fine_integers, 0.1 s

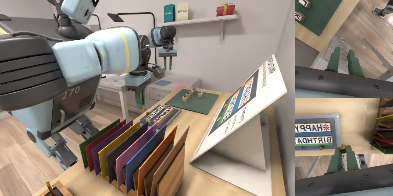R 432 -13 123, -1 -1 -100, -2 -100 1, 12. L 409 439 159, -1 0 -100, -98 -22 1, 20. Base. Camera 662 -440 366, -39 82 -41, 92 40 -7
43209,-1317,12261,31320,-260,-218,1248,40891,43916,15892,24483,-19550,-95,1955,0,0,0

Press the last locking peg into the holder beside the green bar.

43018,4270,9961,31351,-1493,-54,0,40888,43919,15881,24479,-19545,-82,1955,1,8,-2
